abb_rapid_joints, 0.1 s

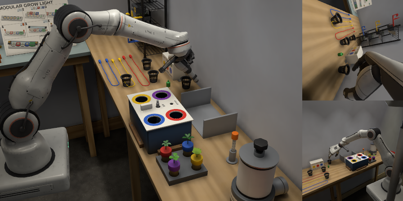R joints -16 33 83 -111 -48 59, 753 325 97, 56 10 -82, -17 99 0, 48, tips 21 19 177, 21 114 178, 9 62 106, -14 57 93, -30 56 84. Torso joints 470. Base. Camera 303 -970 800, 17 83 -52, 97 -22 -3
MoveAbsJ [-16.2,33.5,83.1,-110.5,-47.6,59.3], vmax, fine, tool0;
g_MoveTo 47.8;
Set_thumb [21.4,18.7,176.9];
Set_index [20.9,113.9,178.2];
Set_middle [8.9,61.8,105.6];
Set_ring [-13.9,57.3,93.4];
Set_little [-30.3,55.6,84.4];
Set_torso [470.3];
Set_base [0.0,0.0,0.0];

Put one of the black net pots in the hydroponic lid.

MoveAbsJ [-18.0,34.1,79.8,-112.8,-49.1,63.5], vmax, fine, tool0;
g_MoveTo 48.2;
Set_thumb [21.4,18.4,176.9];
Set_index [21.0,114.1,178.2];
Set_middle [8.2,62.0,105.3];
Set_ring [-14.0,57.2,93.2];
Set_little [-30.2,55.8,84.5];
